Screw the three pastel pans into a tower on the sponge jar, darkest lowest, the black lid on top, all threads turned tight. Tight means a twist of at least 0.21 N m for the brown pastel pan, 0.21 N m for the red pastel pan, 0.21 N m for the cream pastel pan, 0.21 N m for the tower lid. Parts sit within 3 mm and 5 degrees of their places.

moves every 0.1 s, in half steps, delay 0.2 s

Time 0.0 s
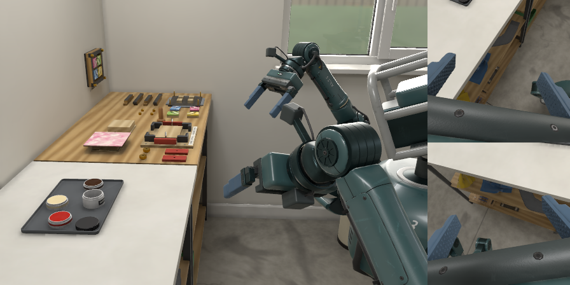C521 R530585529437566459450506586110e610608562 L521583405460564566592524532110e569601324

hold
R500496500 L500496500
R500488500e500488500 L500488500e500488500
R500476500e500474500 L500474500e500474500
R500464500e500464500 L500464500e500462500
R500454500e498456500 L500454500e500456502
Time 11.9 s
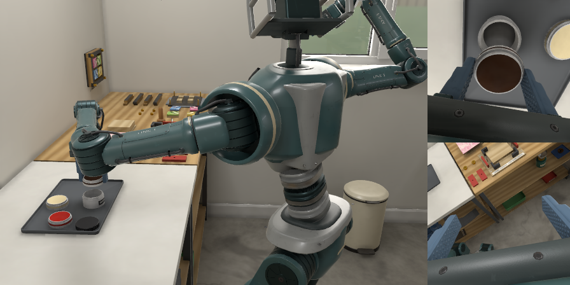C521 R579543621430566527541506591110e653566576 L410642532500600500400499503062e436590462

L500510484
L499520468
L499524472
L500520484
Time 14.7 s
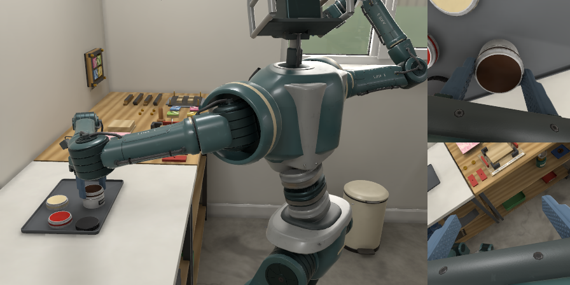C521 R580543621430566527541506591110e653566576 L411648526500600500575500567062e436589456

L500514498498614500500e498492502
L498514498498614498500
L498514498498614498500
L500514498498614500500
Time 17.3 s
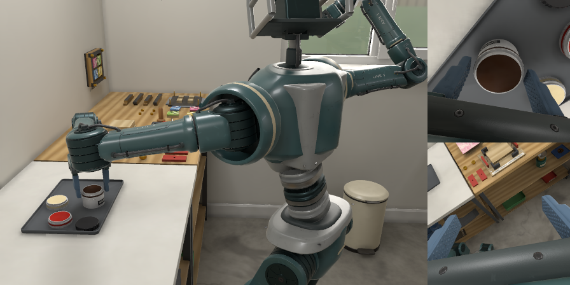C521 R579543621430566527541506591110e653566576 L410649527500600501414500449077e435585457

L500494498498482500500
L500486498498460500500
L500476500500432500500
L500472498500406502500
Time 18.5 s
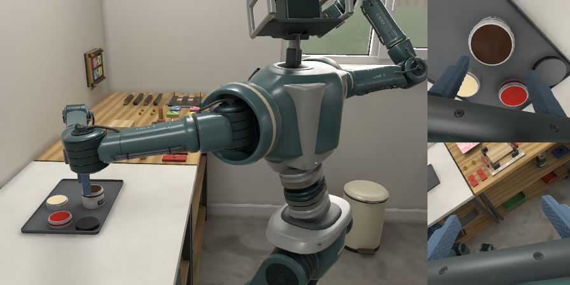C521 R579543621430566527541506591110e653566576 L406641519500600500562500422077e436584451

L483500472500392502500
L483500474500392502500
L483502474500392502500
L483504472500392500500
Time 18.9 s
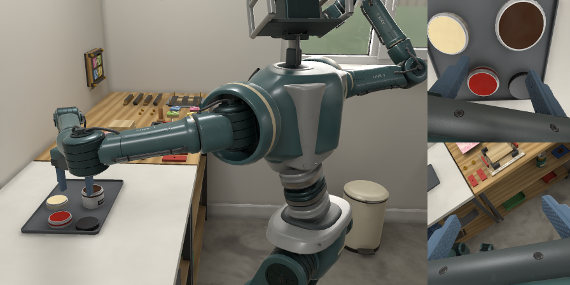C521 R579543621430566527541506591110e653566576 L402641512500600500600500502077e436583447

L483504472500392500500
L483506472500390502500
L483510474500392502500
L482512476500392502500
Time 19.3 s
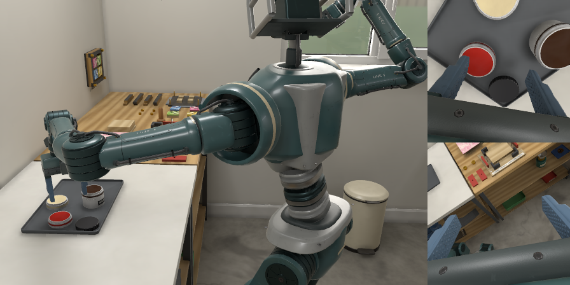C521 R579543621430566527541506591110e653566576 L398643506500600500567500574077e437584444

L486514478500392502500e503502490
L490516481500392500500e503500490
L491514487500408500500
L493510491500434502500
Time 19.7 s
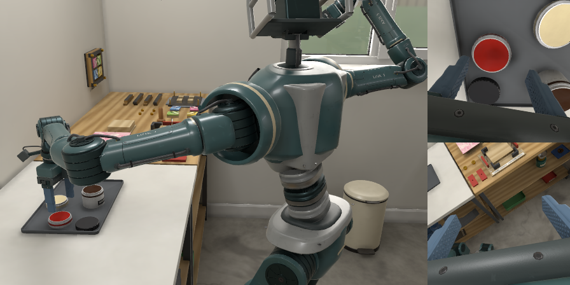C521 R579543621430566527541506591110e653566576 L395645502500600500503500600077e438585441

L496506496500462502500
hold
hold
L500514498500474500500
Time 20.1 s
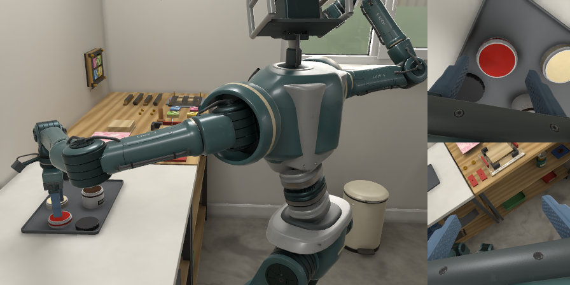C521 R579543621430566527541506591110e653566576 L395647501500600500470500596077e438586441

L500528496500452500500
L500536496500464500500
L500536498
L500530500500498500500
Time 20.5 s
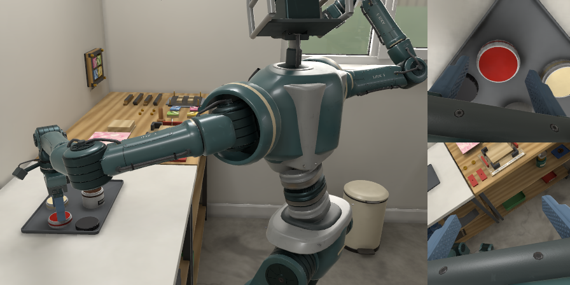C521 R579543621430566527541506591110e653566576 L394652500500600500449500586077e439588441

L500518500500500500477
L500508500
hold
hold
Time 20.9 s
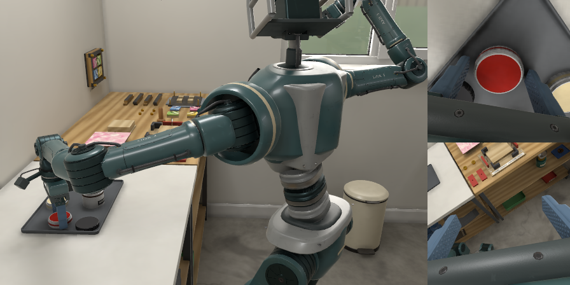C521 R579543621430566527541506591110e653566576 L394656500500600500448500586063e439589442

hold
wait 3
L500482502
L502464504500494500500
L507450513500480500500
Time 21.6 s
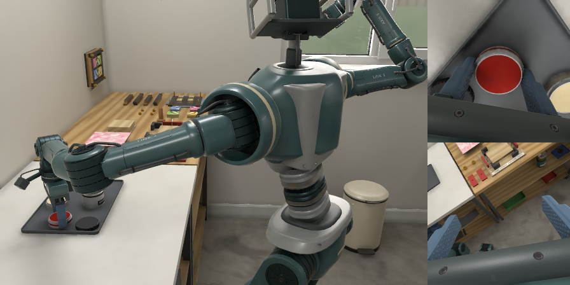C521 R579543621430566527541506591110e653566576 L395656500500600500449500586062e439589441

L512442523500464500500
L522444543500452500500
L532452560500444500500
L539468571500440500500
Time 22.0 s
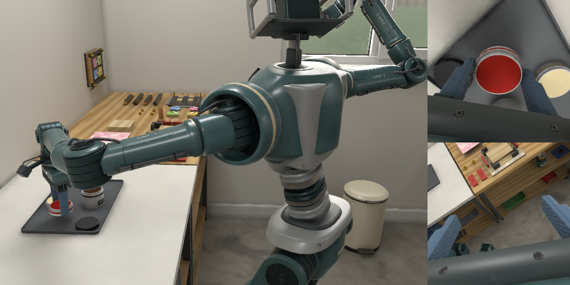C521 R579543621430566527541506591110e653566576 L397643506500600500429500571062e438586443

L538480574500438500500
L540490579500438500500
L538496574500442500500e494500554
L532500560500450500500
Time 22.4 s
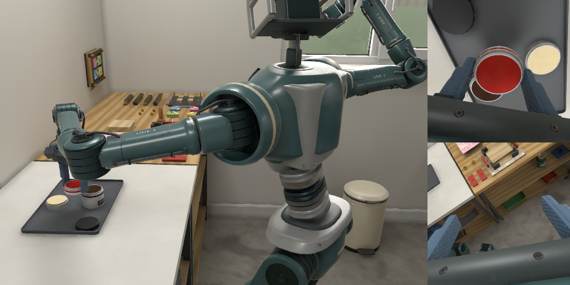C521 R579543621430566527541506591110e653566576 L405638522500600500405500532062e436586454

L522502541500460500500
L512502521500478500500
hold
hold
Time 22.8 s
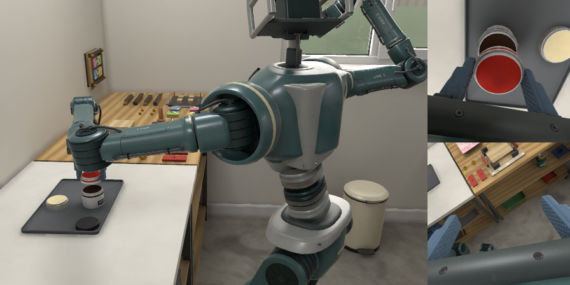C521 R579543622430566527541506591110e653566576 L411638532500600500400500504062e435586461

L500500500502500500500
hold
hold
L498510484
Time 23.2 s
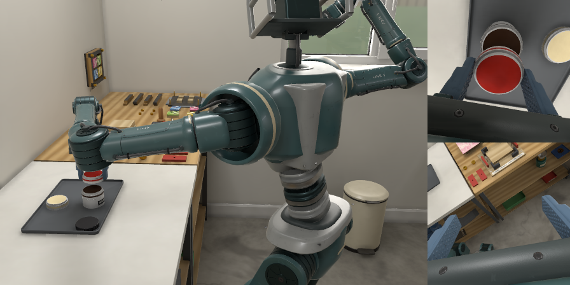C521 R579543621430566527541506591110e653566576 L411638532500600501400500504062e435586461

L499520470498500500500
L499522472
L500520484
L501514492
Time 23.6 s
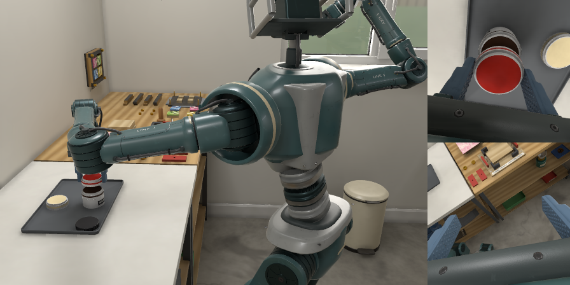C521 R579543621430566527541506591110e653566576 L410641528500600500400500504062e436588457

L500508498
L500506500
L500506500
L500506500
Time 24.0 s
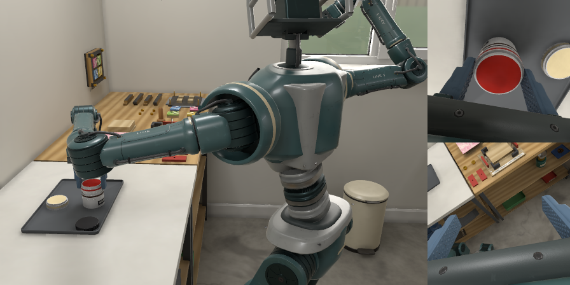C521 R579543621430566527541506591110e653566576 L410644526500600500400500504062e436588456

L500506500
L500510500
L500512500500502500500
L500514500500516500500
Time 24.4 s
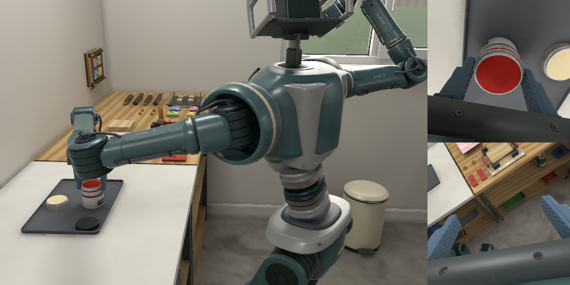C521 R580543621430566527541506591110e653566576 L410645526500600500400500504062e436589456

L500514500500534500500
L500514500500560500500
L500514500500582500500
L500514500500598500500
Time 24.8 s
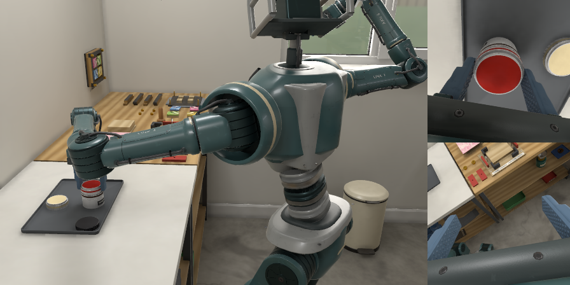C521 R580543621430566527541506591110e653566576 L410645526500600500404500528062e436588456

L500514500498608500500
L500514500498612500500
L500514500500614498500
L500514500500614498500
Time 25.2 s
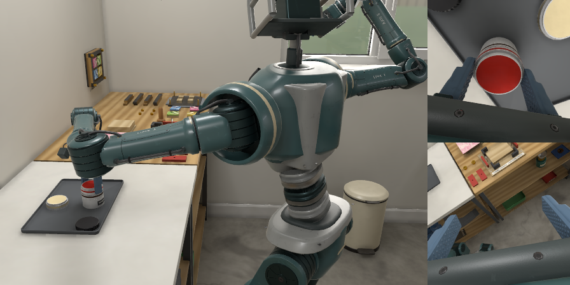C521 R580543621430566527541506591110e653566576 L410645526499600500451500587062e436588456

L500514500500614498500
L500514500498614498500
L502514500498614498500
L502514500500614498500
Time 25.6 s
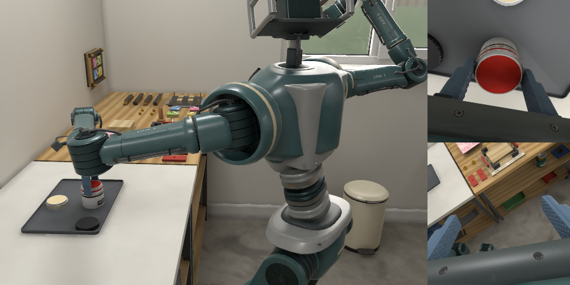C521 R580543621430566527541506591110e653566576 L410645526500600500532500595062e436587457

L502514500500614498500e498492502
L502514500498614498500
L502514500498614498500
L502514500500614498500
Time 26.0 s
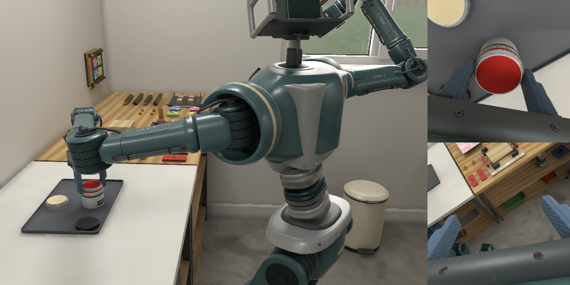C521 R580543621430566527541506591110e653566576 L410645527500600500592500540062e435585457

L502514500500614498500
L502514498498614498500
L502514498498614498500
L502514498498614498500
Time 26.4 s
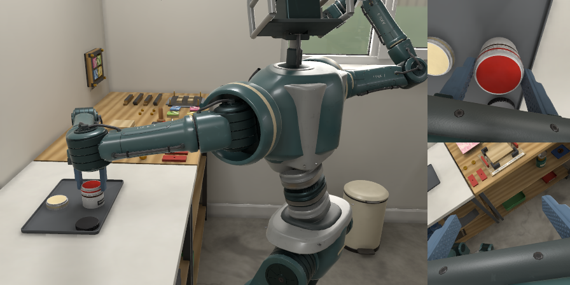C521 R580543621430566527541506591110e653566576 L410645527499600500591501458062e435584456

L502514498498614498500
L502514498498614498500
L500514498498614498500
L500514498498614498500
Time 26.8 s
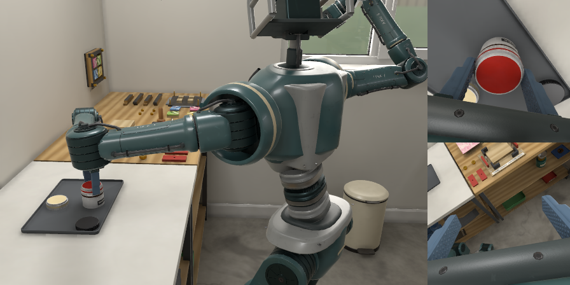C521 R580543621430566527541506591110e653566576 L410645527499600501539501408062e435584456

L500514498496612498500
L500512496496614498500
L500510496498610498500
L500506498498590498500
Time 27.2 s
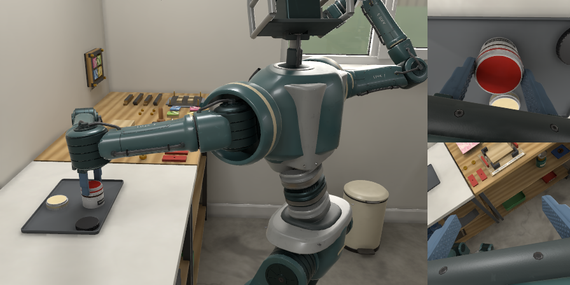C521 R580543621430566527541506591110e653566576 L410645527500600501448500415062e435583456

L500504498498566500500
L500504498498536500500
hold
hold
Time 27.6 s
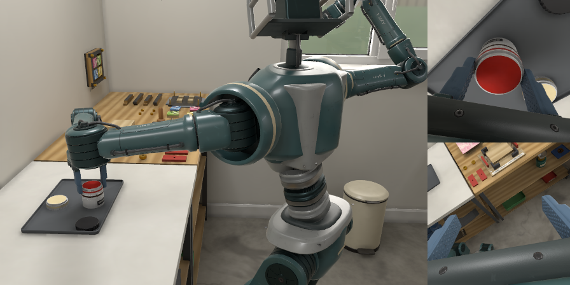C521 R579543621430566527541506591110e653566576 L410645527500600500414500450062e435583456

L500504498500502500515
hold
hold
hold
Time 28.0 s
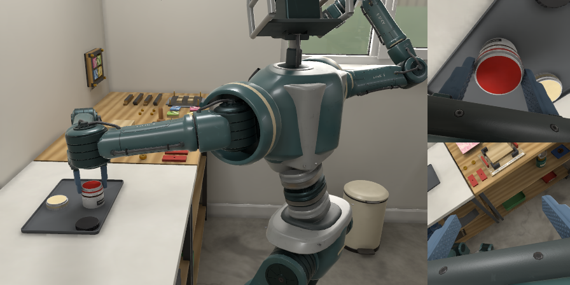C521 R579543621430566527541506591110e653566576 L410646526500600500413501451077e435583456

L500498500498496500500
L500490500500476500500
L500482500500452502500e498484500
L500476500500424502500
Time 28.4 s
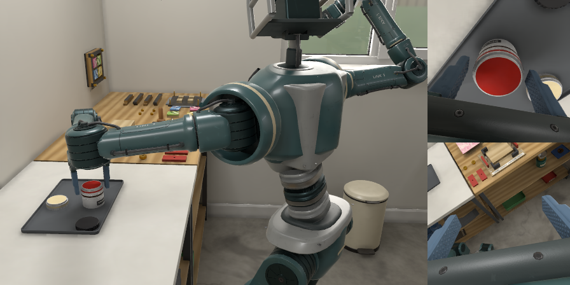C521 R579543622430566527541506591110e653566576 L411645526500600500417500444077e435583456

L500472500500402500500
L494474499500392500500
L488478499500390502500
L482486498500390502500
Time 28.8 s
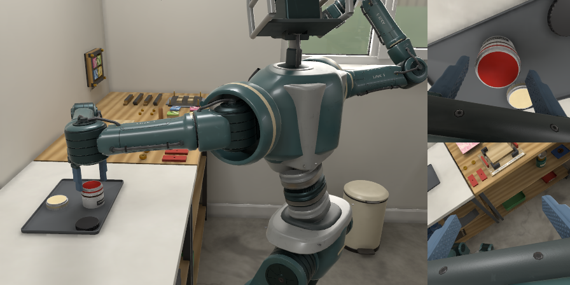C521 R579543621430566527541506591110e653566576 L410640526500600500460500408077e435580456

L476496497502390500500
L472502499502390500500
L472502499500390502500
L472502499500390502500
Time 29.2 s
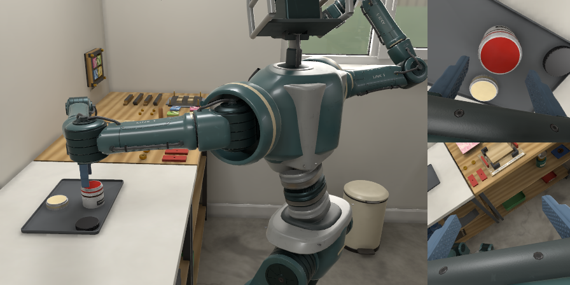C521 R579543621430566527541506591110e653566576 L406638526500600500541500409077e435580457

L472502497500390502500
L472502497500390502500
L472502499500390502500
L472502499500390502500e501498512
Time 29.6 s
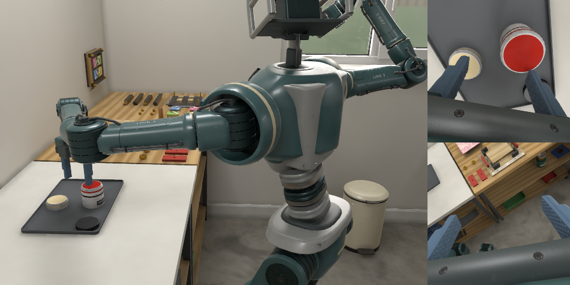C521 R579543621430566527541506591110e653566576 L399638525500600500598500479077e434581460

L472502497500390502500e501494510
L472502497502390502500
L474502499502390502500
L472502499500390502500
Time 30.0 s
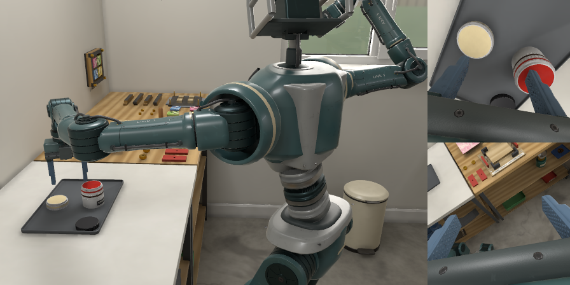C521 R579543621430566527541506591110e653566576 L394638525500600500587500549077e434581463

L472502497500390502500
L474502497500390502500
L478502498500394502500
L482500500500414500500
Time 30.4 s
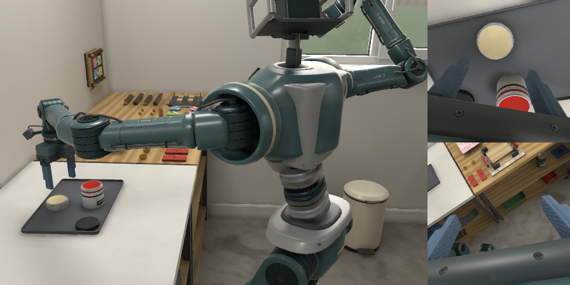C521 R579543621430566527541506591110e653566576 L387639524500600500513500599077e435581467

L488500501500438500500
L494500499500466502500
hold
hold
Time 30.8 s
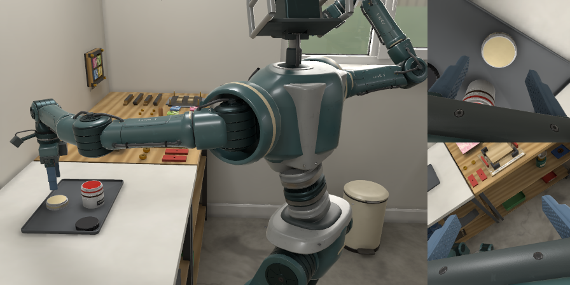C521 R579543622430566527541506591110e653566576 L384639524500600500464500593077e435582469

L498518498
L498534498
L500548500
L502552500
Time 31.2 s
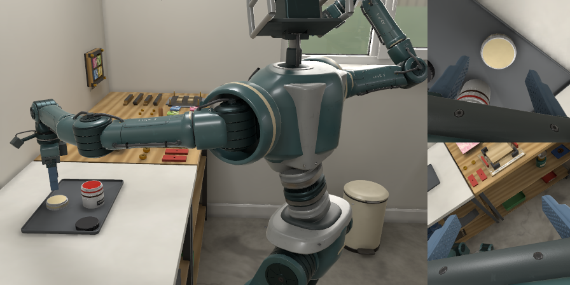C521 R579543621430566527541506591110e653566576 L384642524500600500464500593077e435583469

L500552500
L500546500
L500532500
L500520500
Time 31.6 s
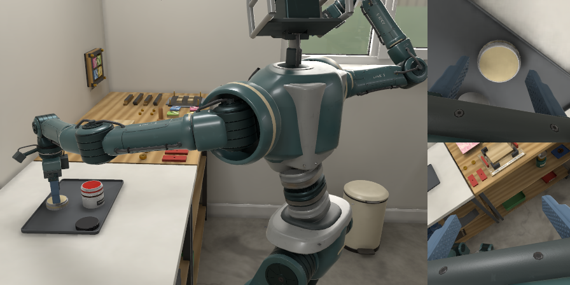C521 R579543621430566527541506591110e653566576 L384652524500600500464500593077e436588471

hold
L500504500
L500500500500500500477
hold
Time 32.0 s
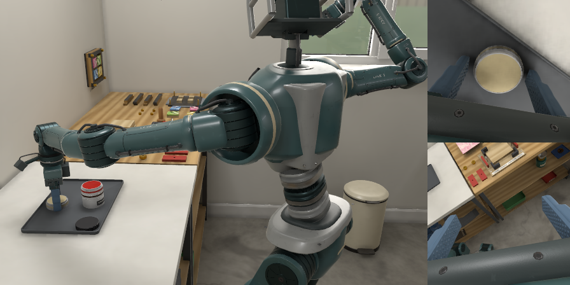C521 R579543621430566527541506591110e653566576 L384656524500600500464500593077e436589472

hold
L500500500
hold
hold
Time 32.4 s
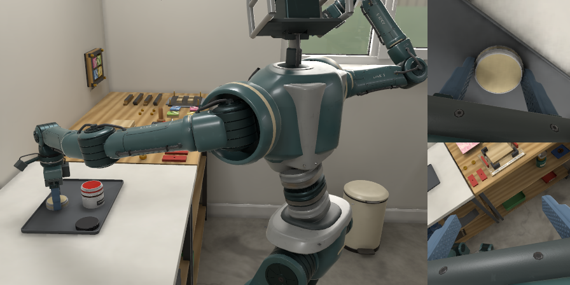C521 R579543621430566527541506591110e653566576 L384656524500600500464500593061e436589472

hold
L500500500500500498490
hold
hold
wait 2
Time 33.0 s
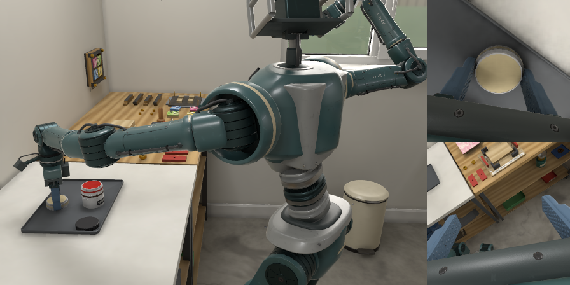C521 R579543621430566527541506591110e653566576 L384656524500600500464500593061e436589472

L500484500500498500500
L502466500500494500500
L504446500500476502500
L508434503500458502500
L517426506500444500500
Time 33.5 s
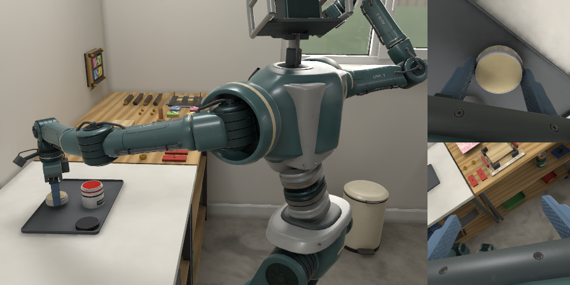C521 R579543621430566527541506591110e653566576 L384650524500600500457500590061e435586470

L533428510500434500500
L553446514500430500500
L570470520502430500500
L580490525500430500500
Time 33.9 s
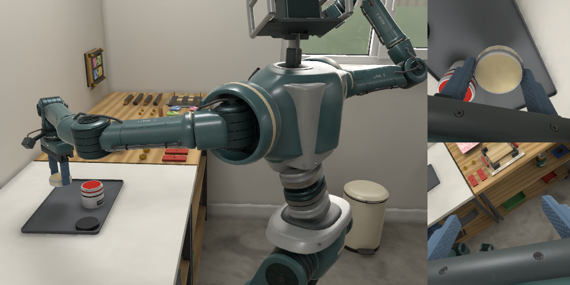C521 R579543621430566527541506591110e653566576 L392635526500600500421500561061e434581465

L580504523500432498500e499500488
L564508519500440498500e501502490
L545504513500452500500
L523502507500474500500
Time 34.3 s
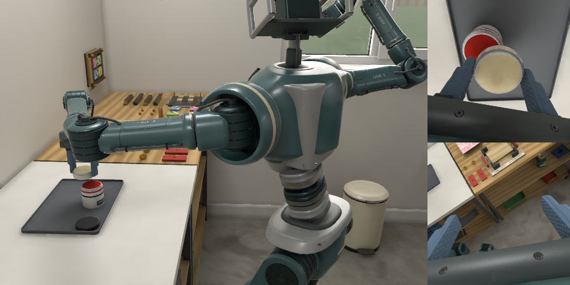C521 R579543622430566527541506591110e653566576 L408634531500600500401500517061e434581461

hold
hold
hold
L499510486
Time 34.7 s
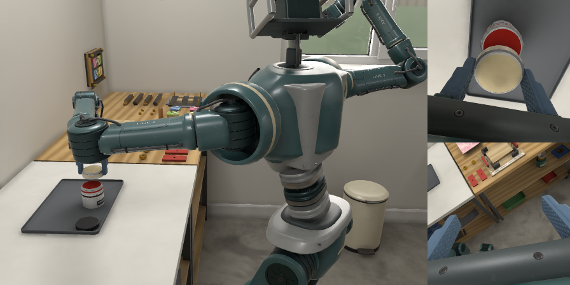C521 R579543621430566527541506591110e653566576 L411635532500600500400500505061e435582461

L499520472
L497524474
L498520486
L501514494
